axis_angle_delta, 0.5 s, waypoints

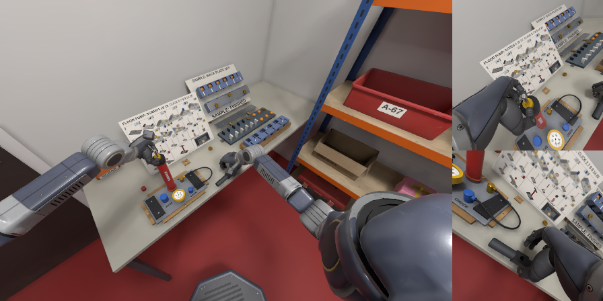R 573 -191 806, 0 0 -100, 89 46 0, 46, tips 15 16 124, 24 77 125, 6 77 125, -10 40 66, -22 39 60. L 584 96 999, 1 -34 -94, -100 -4 0, 9, tips 18 -30 106, 18 -63 108, 7 -45 63, -10 -42 56, -22 -41 51. Base. Camera 109 -25 1498, 64 -21 -74, -31 -95 0

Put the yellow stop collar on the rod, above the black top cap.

right position: -0.1 -0.2 -2.3; rotation: 0.02 0.12 0.99 0.5; gripper: 4.6; thumb: 0.0 0.0 0.0; index: 0.0 0.1 0.0; middle: 0.0 0.0 0.0; ring: 0.0 0.0 -0.1; little: 0.1 0.0 -0.1
left position: 0.0 0.0 0.0; rotation: 0.07 1.00 0.01 0.1; gripper: 0.8; thumb: 0.0 0.1 0.0; index: 0.0 -0.1 0.0; middle: 0.0 0.0 0.0; ring: 0.0 0.1 0.0; little: 0.0 0.0 0.0
base: 0.0 0.0 0.0
